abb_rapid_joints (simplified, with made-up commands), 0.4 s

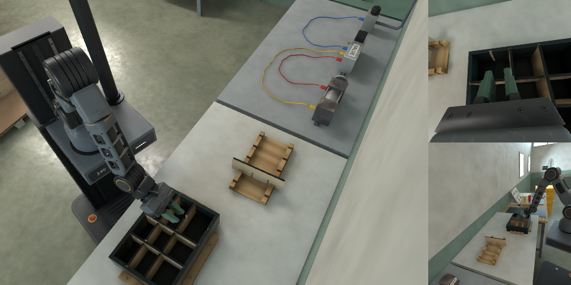R joints 3 26 136 151 36 10, 510 33 984, 75 25 -61, 33 -94 2, 20. Torso joints 577. Base. Camera 886 -161 1933, -43 40 -81, 68 73 0
MoveAbsJ [2.6,25.9,135.8,150.9,35.9,9.9], v10, fine, tool0;
g_MoveTo 20.1;
Set_torso [577.3];
Set_base [0.0,0.0,0.0];

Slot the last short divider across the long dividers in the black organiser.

MoveAbsJ [-14.5,24.0,127.2,155.4,11.3,17.7], v300, fine, tool0;
g_MoveTo 29.1;
Set_base [0.1,0.0,0.0];
